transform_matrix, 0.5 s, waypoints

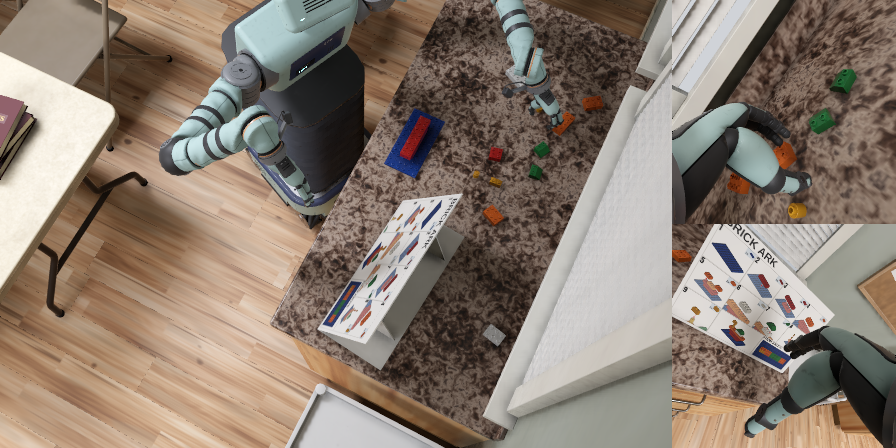R 476 -314 292, 0 0 -100, 100 0 0, 81, tips 13 -10 103, 18 89 104, 3 90 105. L 660 358 67, -1 0 -100, -98 -20 1, 47, tips 13 -9 104, 18 -69 105, 3 -68 105. Base. Camera 1076 -580 1870, -28 17 -95, 62 78 -5
right matrix: 0.001 1.000 -0.001 0.476 1.000 -0.001 0.001 -0.314 0.001 -0.001 -1.000 0.292; gripper: 0.081; thumb: 0.013 -0.010 0.103; index: 0.018 0.089 0.104; middle: 0.003 0.090 0.105
left matrix: 0.198 -0.980 -0.011 0.660 -0.980 -0.198 -0.001 0.358 -0.001 0.011 -1.000 0.067; gripper: 0.047; thumb: 0.013 -0.009 0.104; index: 0.018 -0.069 0.105; middle: 0.003 -0.068 0.105
base: 0.000 0.000 0.000

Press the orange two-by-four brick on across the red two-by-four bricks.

right matrix: 0.001 1.000 -0.002 0.476 1.000 -0.001 0.002 -0.314 0.002 -0.002 -1.000 0.292
left matrix: 0.143 -0.990 0.000 0.698 -0.990 -0.143 0.001 0.422 -0.001 0.000 -1.000 0.049
base: 0.000 0.000 0.001
